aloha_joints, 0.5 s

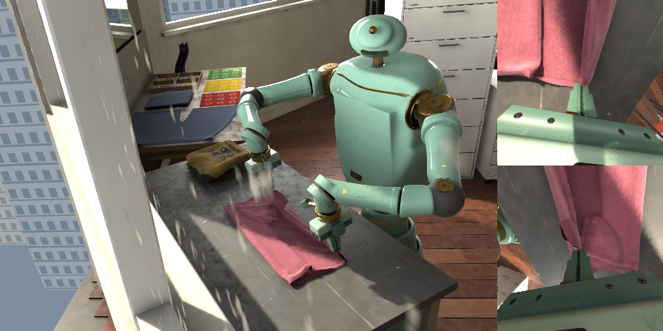R joints 91 24 -89 93 129 -112 15, 461 -83 919, -18 1 -98, 98 0 -18, 3. L joints 73 48 -78 105 118 -115 3, 434 239 859, -18 1 -98, -98 1 18, 2. Torso joints 300. Base. Camera 1073 1029 1676, -39 -80 -47, -88 47 -8
[1.278, 0.844, -1.355, 1.827, 2.067, -2.010, 0.049, 0.02, 1.584, 0.421, -1.555, 1.621, 2.250, -1.947, 0.261, 0.03, 0.300, 0.000, 0.000, 0.000]

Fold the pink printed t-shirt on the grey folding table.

[1.290, 0.744, -1.374, 1.605, 2.152, -2.062, -0.037, 0.00, 1.512, 0.241, -1.529, 1.121, 2.275, -2.018, -0.018, 0.00, 0.300, 0.000, 0.000, 0.000]
